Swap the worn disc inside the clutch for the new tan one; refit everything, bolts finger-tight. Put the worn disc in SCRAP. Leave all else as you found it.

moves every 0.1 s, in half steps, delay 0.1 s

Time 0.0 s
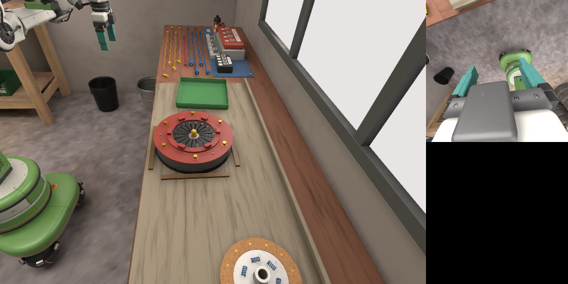C542 R394601507500600500501500400094e329578542

hold
B501499500
B505496500
B511491500
R502500499 B517486500
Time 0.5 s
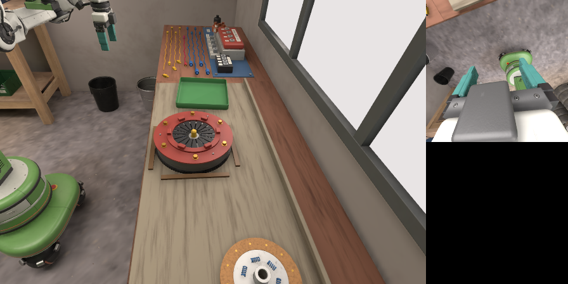C542 R397601505500600500501500400094e331578540

B521482500
B525479500
B529475500
B533472500
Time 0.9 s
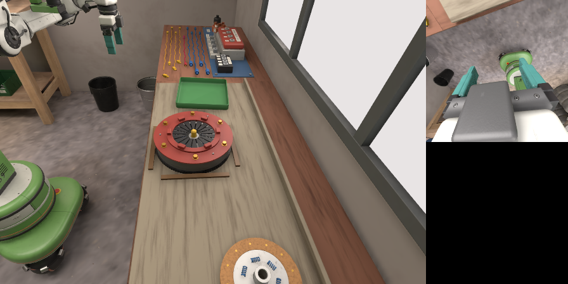C542 R410601494500600500501500400094e342578531

B537470499
B539468499
B540466500
B541465500
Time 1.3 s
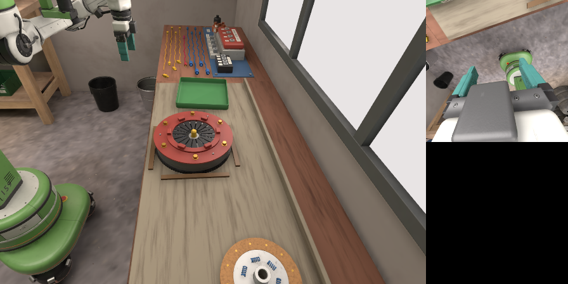C542 R425601482500600500501500400094e359578517

B542465500
B541466500
B540467499
B538468499
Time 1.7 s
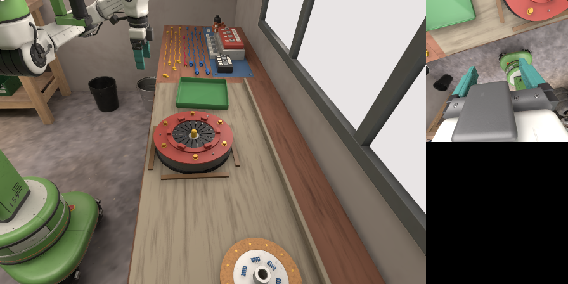C542 R445601465500600500500500400094e378578502

B535470500
B532473500
B529476500
B525480500
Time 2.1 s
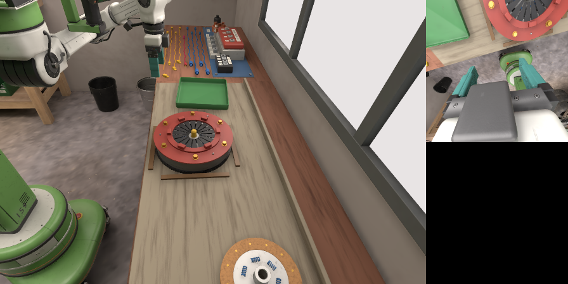C542 R458601454500600500500500400094e392578490

B520484500
B514488500
B509492500
hold
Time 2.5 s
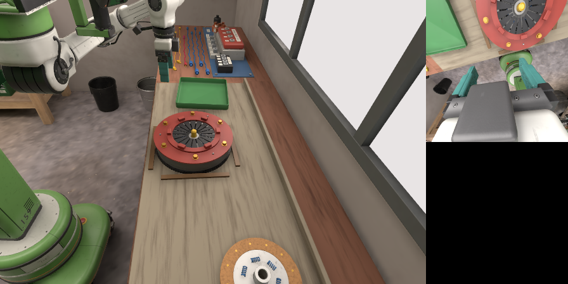C542 R465601449500600500500500400094e399578484

hold
hold
hold
hold
R500490500e500492500
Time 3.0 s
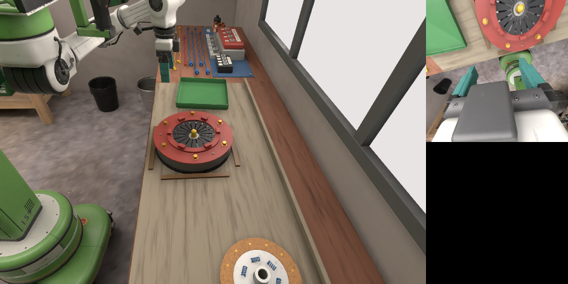C542 R464601449500600500500500400094e399578484

R500476500e500476500
R500460500e500462500
R500450500e500452500
R500442500e500444500
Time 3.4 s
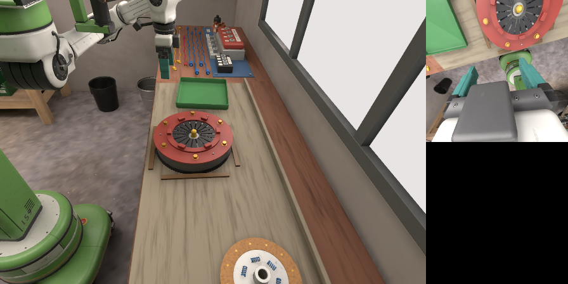C542 R465595449500600500500500400094e399571484

R499446498e500450500
R499452498e500454500
R500462500e497458500
R500476500e497470500
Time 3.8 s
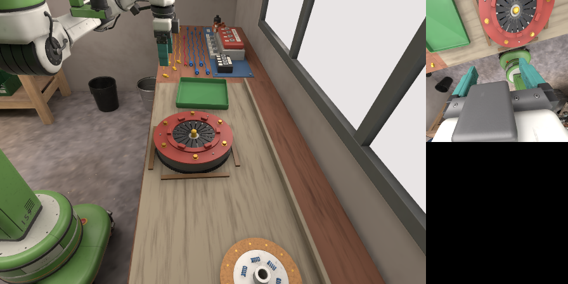C542 R464584449500600500500500400094e399561484

R500490500
hold
hold
hold
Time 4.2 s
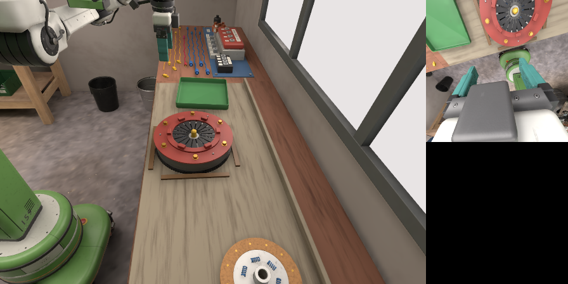C542 R464582449500600500500500400094e399559484

hold
R497504497500520500460
R498510494500546500460e497500500
R496518493500574500460e486490502
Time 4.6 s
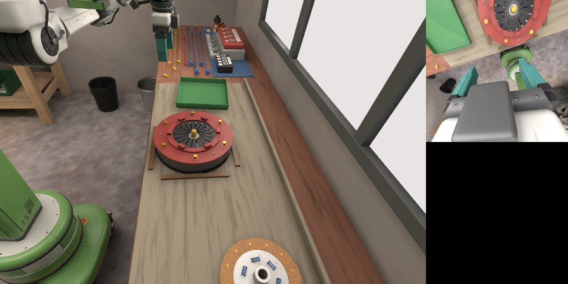C542 R464583448500600500485500401092e399560484

R496522493500592500460e483484501
R495528488500602500460e483488501
R496536485500606500460e484482500
R493544482500606500460e481478503
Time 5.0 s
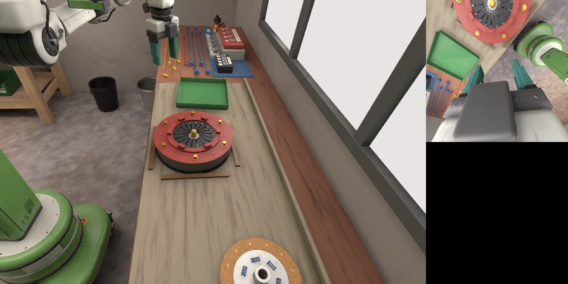C542 R463590446500600500425500434056e395556485

R493548480500606500468e483478501
R493552480500606500500e483478501
R493554480500604500500
R492552481500604500500
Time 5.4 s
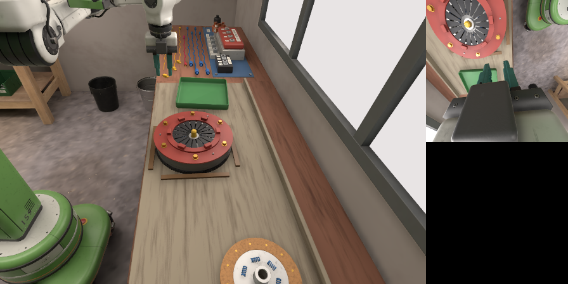C542 R462602441500600501401500514024e393554485

R493552480499606498500e499532498
R494552484500606500500e497524500
R494548487500606500500e499524498
R495544488498604501500e497526500
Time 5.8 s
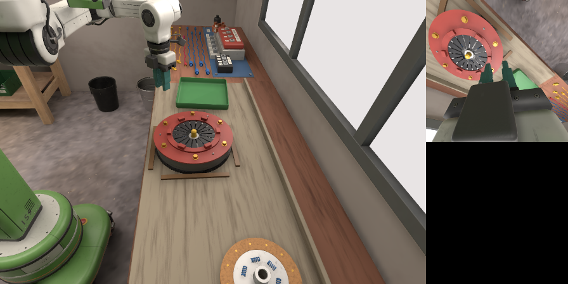C542 R461611439500600500431500572024e393560484

R497538490500602500500e497520500
R498532494500584500500e497516500
R499524496500562500500e497512500
R499518498500534500500e497508500
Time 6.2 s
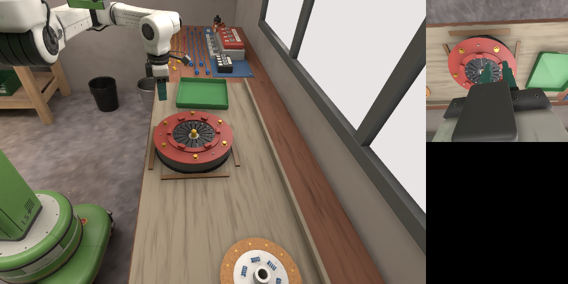C542 R460619437500600500488500599024e393564484

R500514500e502506499
R500508500e500504500
hold
hold
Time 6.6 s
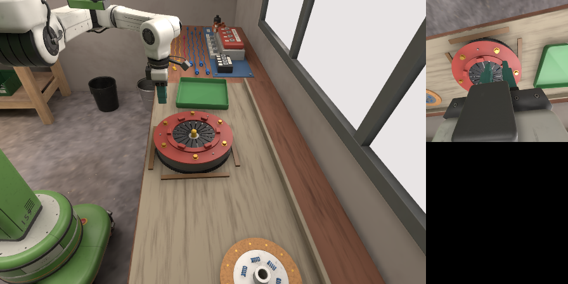C542 R460621437500600500490500599024e393565484

hold
hold
R500512500
R500528500
R500548500
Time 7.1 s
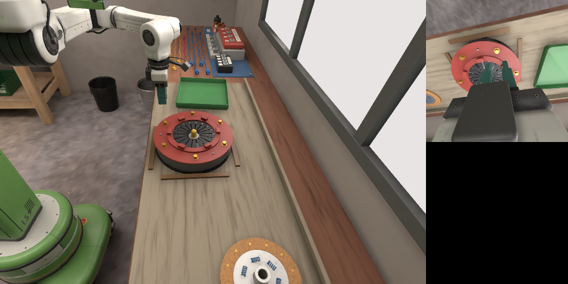C542 R460623437500600500490500599024e392566484

R500560500
R500564500
R500562500
R500552500
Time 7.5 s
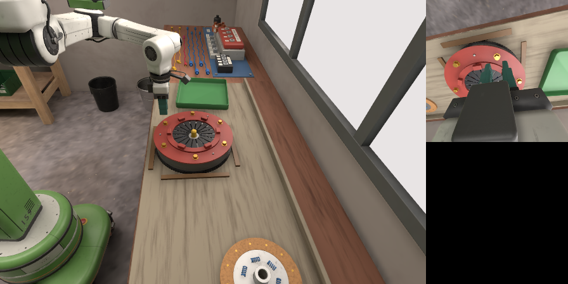C542 R460638437500600500489500599024e392574482

R500538500
R500520500
hold
hold
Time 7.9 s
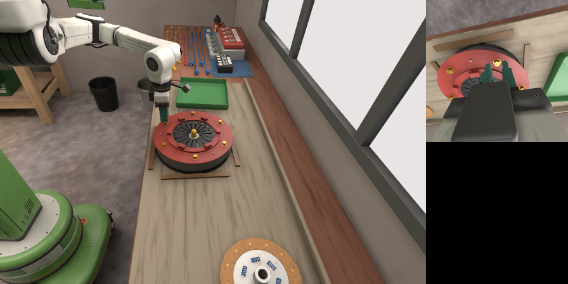C542 R460642437500600500489500599024e391577482

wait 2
R500506500
R500512500
R500516500
R500516500
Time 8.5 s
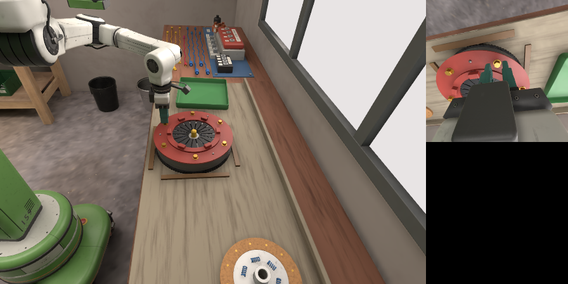C542 R460644437500600500489500599024e391578481

R500514500
R500512500
hold
R500502500
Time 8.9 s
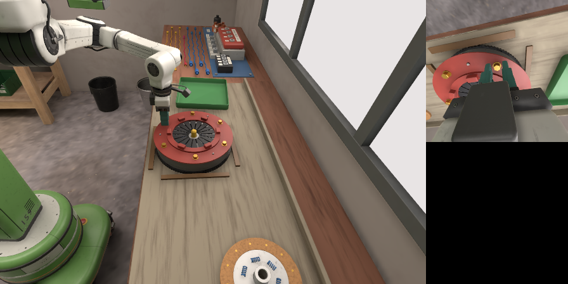C542 R460646437500600500489500599024e391579481

hold
hold
R500500500500500500484
hold
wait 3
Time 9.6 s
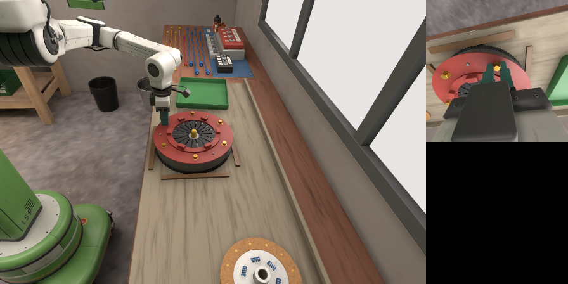C542 R461646437500600500489500599013e391580481

hold
R500500500500476500495
R500498500500434500500
R500498500500404500500
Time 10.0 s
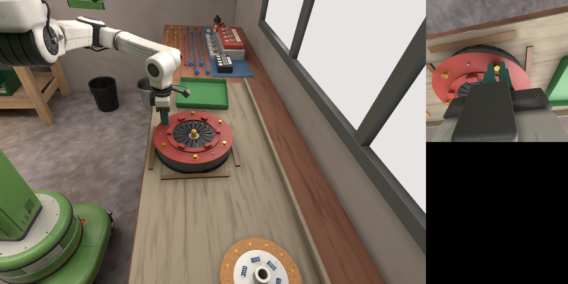C542 R460646437500600500478500597013e390582480

R500498500500394500500
R500498500500392500500
R500498500500392500500
R500498500500392500500
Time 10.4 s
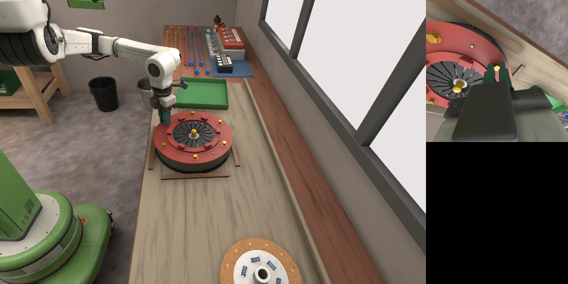C542 R461646437500600500417500555013e388591477

R498498501500392500500e493526488
R498498501500392500500e495512494
R498498501500392500500e498496501
R498498501500392500500e497506497
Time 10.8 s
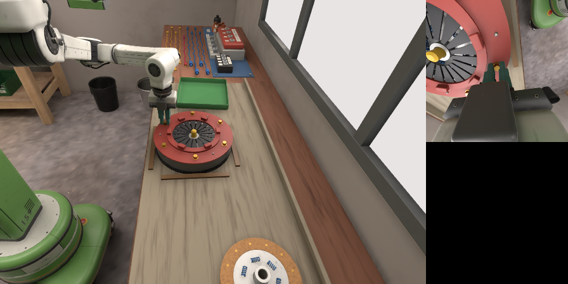C542 R461646437500600499402500481013e387595475

R498498501500392500500e500498500
R498498501501392502500e501498502
R498498501501392502500e502500499
R498498501501392502500e501496502
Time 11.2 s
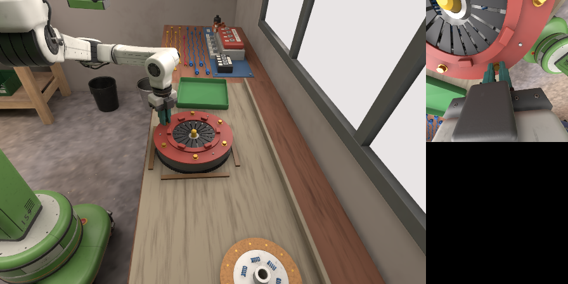C542 R461646437500600500444500417013e387596474

R498498501500392500500e500498500
R498498501500392500500e501494504
R498498501500390500500e501496502
R498498501501392502500e501498502
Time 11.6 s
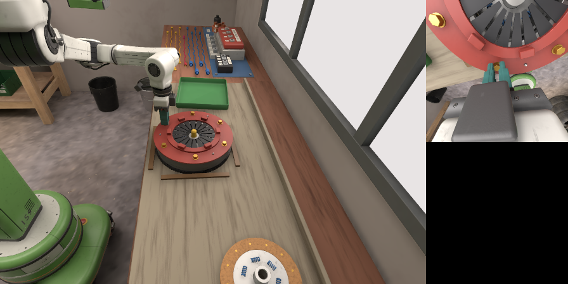C542 R461646437500600500518500402013e387595475

R498498501500392500500e501494502
R498498501500392500500e502502499
R498498501500392500500e500500500
R500498500498392501500e500504497
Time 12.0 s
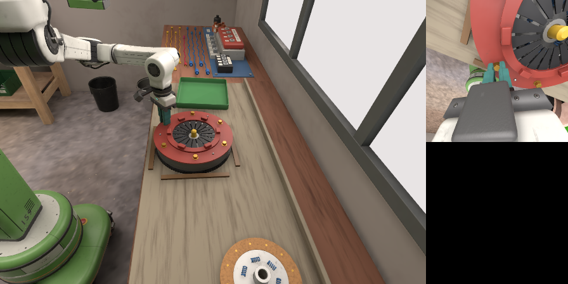C542 R461646437500600500587500451013e387596475

R500498500498392501500e501496502
R500498500500392500500e501496502
R498498501500392500500e500500500
R498498501500392500500
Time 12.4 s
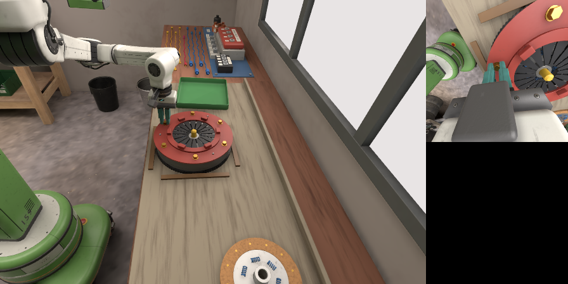C542 R461646437500600499599500517013e387596475

R498498501501392502500e498540479
R500498500501414502510
R500500500500456500500
hold
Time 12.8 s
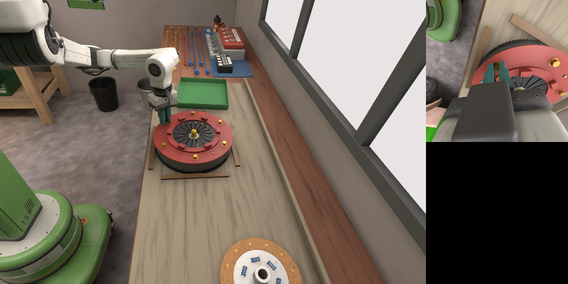C542 R461646437500600500567500574013e386603471

hold
hold
R499498498500500500500
R499498498500524500500
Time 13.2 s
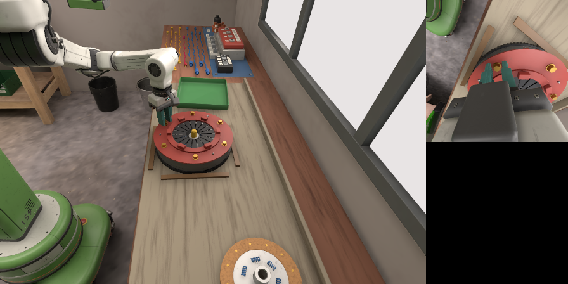C542 R461646437500600500566500575023e386603471

R500500500500566500500e505462522
R500500500500600500500
R500500500500610500500
R499498498500612500500e508446525
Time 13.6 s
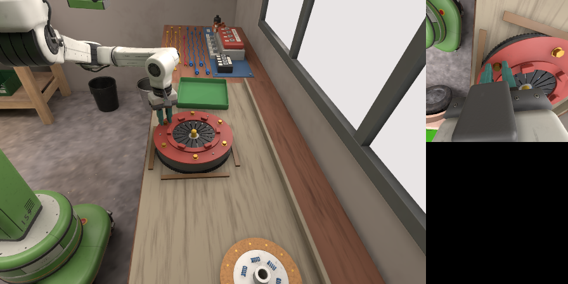C542 R460646437500600500597500524023e387594475

R500498500500612500500
R500498500500612500500
R500500500500612500500e513452518
R500500500500612500500
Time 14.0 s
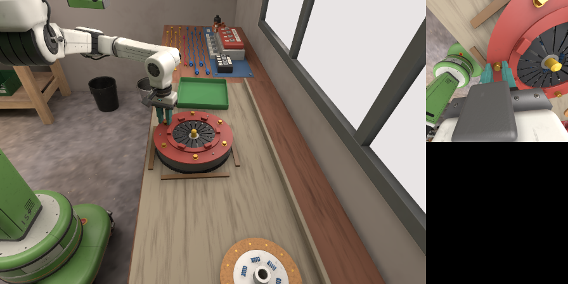C542 R461646437500600500590500455023e390583480

R499500498498612501500
R500498497498610501500e513458512
R500498500500610500500
R500500500500612500500e512458511
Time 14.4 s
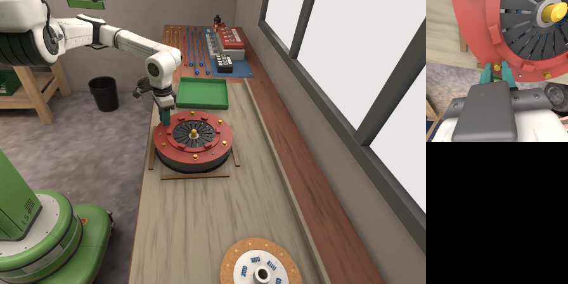C542 R460646437500600500530500405023e393575482

R500500500500612500500
R500500500500612500500e512460508
R500500500500612500500
R500498500500612500500
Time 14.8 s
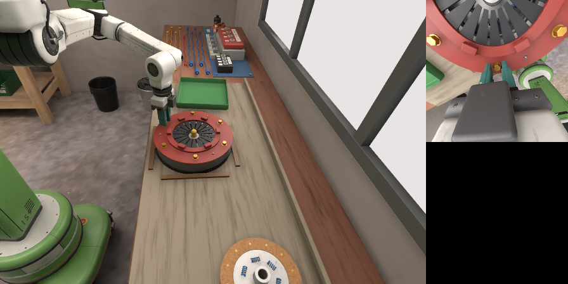C542 R460646437500600500452500412023e396566484

R500498500500612500500e514462504
R500498500500612500500e504486502
R500500500500612500500e498498501
R500500500500610500500
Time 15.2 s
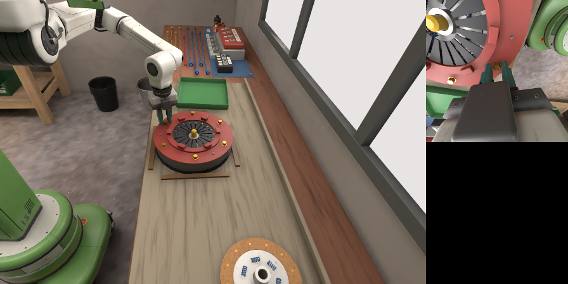C542 R461646437500600500401500484023e397563484

R500500500500612500500e496504501
R500500500500612500500
R500500500500612500500e496504501
R500498500500612500500e497504500
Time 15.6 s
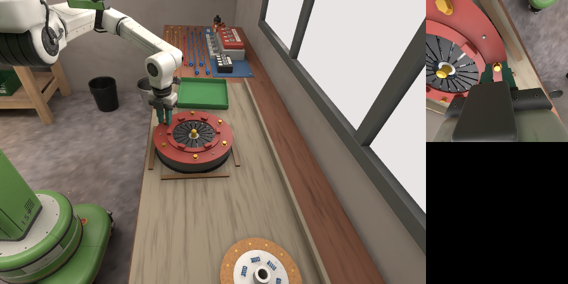C542 R461646437500600500420500560023e397562484

R499498498500612500500
R500498500500588500500
R500500500500544500500
hold
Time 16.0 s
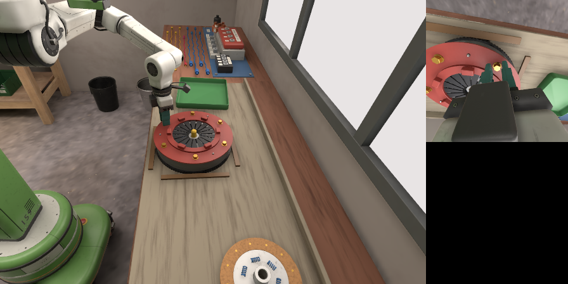C542 R461646437500600500466500594023e398560484

hold
R500500500500500500500
hold
R500498500500500500485
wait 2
R499500498
hold
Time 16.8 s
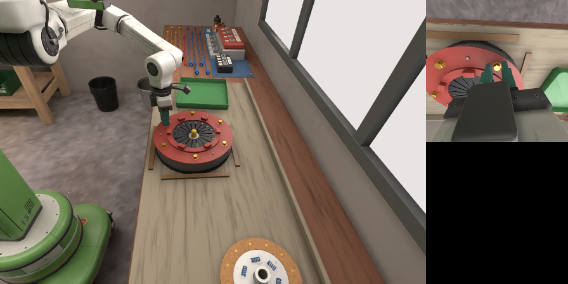C542 R461646437500600500468500595022e398560484

hold
hold
hold
R500500500500494500500
